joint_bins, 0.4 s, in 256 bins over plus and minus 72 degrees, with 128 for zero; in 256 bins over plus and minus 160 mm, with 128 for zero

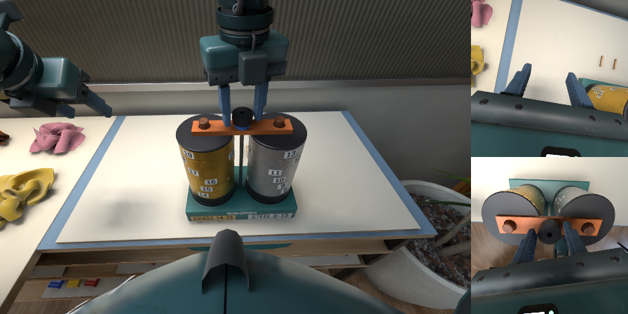R joints 129 17 -108 97 -54 82 56, 399 -25 276, 0 -1 -100, 26 -97 1, 46. L joints 122 69 -101 128 -97 81 60, 439 265 264, 54 0 -84, 0 -100 0, 60. Torso joints 313. Base. Head -2 47. Camera 109 -3 480, 68 -2 -73, -3 -100 0

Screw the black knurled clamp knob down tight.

116 131 142 128 117 137 44 107 128 128 128 128 128 128 128 139 129 128 128 128 128 128
